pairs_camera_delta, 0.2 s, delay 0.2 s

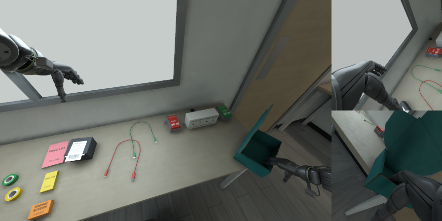R 553 308 627, 2 65 76, -48 -66 58, 81, tips 13 -10 103, 18 89 104, 3 90 105, -11 90 102, -24 88 86. L -311 -69 412, 0 72 70, -3 70 -71, 81, tips 13 10 103, 18 -89 104, 3 -90 105, -11 -90 102, -24 -88 86. Base. Head 2 44. Camera 711, 0 -71 -70

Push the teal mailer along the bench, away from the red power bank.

R: position x=+14 y=+6 z=-5 rotation rx=-0.1 ry=-0.7 rz=-0.5 thumb thumb_x=+0 thumb_y=+0 thumb_z=+0 index index_x=+0 index_y=+0 index_z=+0 ring ring_x=+0 ring_y=+0 ring_z=+0 little little_x=+1 little_y=+0 little_z=+0 | L: position x=+0 y=+0 z=+0 | base forward=+0 left=+0 turn_left=+0.0
